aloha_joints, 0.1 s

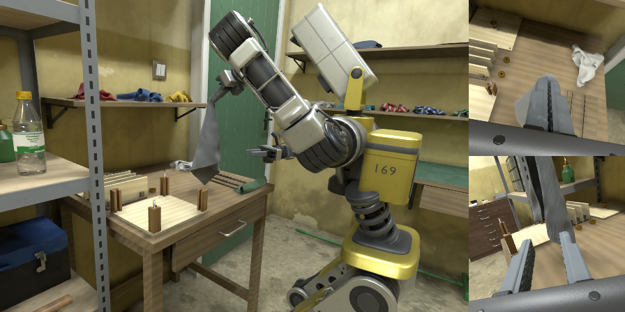R joints 39 69 -57 113 -1 27 -112, 447 -133 956, 40 91 3, 92 -40 0, 30. L joints 140 21 -107 100 -95 73 81, 507 42 1173, 79 0 -61, 0 -100 0, 2. Torso joints 333. Base. Camera -130 791 1182, 57 -79 -22, -80 -59 6
[2.452, 0.364, -1.864, 1.754, -1.656, 1.279, 1.410, 0.02, 0.678, 1.203, -1.002, 1.974, -0.018, 0.480, -1.952, 0.27, 0.333, 0.000, 0.000, 0.000]

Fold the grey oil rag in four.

[2.452, 0.364, -1.864, 1.754, -1.656, 1.278, 1.410, 0.00, 0.687, 1.185, -1.010, 1.980, -0.030, 0.457, -1.944, 0.36, 0.333, 0.000, 0.000, 0.000]
